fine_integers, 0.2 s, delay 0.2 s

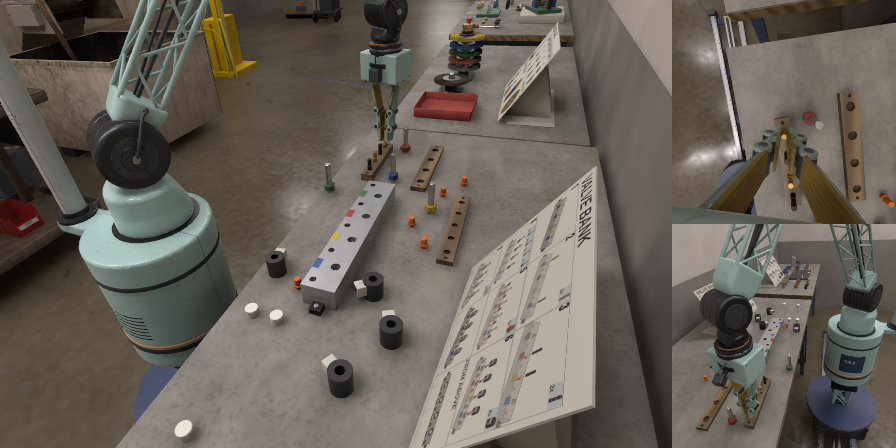R 614 -372 68, 0 0 -100, -26 -96 0, 11. Base. Camera -501 -730 582, 73 36 -59, 40 -92 -7
61360,-37202,6762,-31125,4157,23,1063,0,0,0

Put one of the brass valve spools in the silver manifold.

60800,-37315,10327,-31125,4156,22,0,18,1,1
